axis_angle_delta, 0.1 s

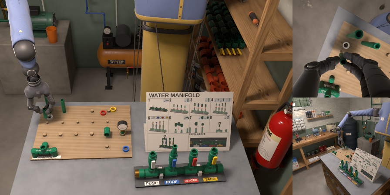R 647 -597 930, -2 5 -100, -49 87 5, 7, tips 0 -14 176, 15 15 177, -15 16 177. Base. Camera 1747 -44 2092, -73 -3 -68, -8 100 5

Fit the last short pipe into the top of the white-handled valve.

position: 0.1 0.0 0.1; rotation: 0.36 0.90 0.23 0.1; gripper: 0.0; thumb: 0.0 0.8 -0.3; index: 0.0 -0.6 -0.2; middle: 0.0 -0.7 -0.2
base: 0.0 0.0 0.0
